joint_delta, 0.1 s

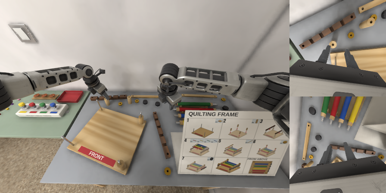R joints 77 29 -88 100 -115 94 131, 462 -122 162, 17 -17 -97, -86 -50 -6, 38. L joints 80 38 -100 65 93 -59 -12, 582 255 105, 18 -14 -97, -61 -79 1, 46. Torso joints 466. Base. Head 0 45. Camera 121 0 562, 71 0 -71, 0 -100 0

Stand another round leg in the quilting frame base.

L481478509445494529528500 B500500500
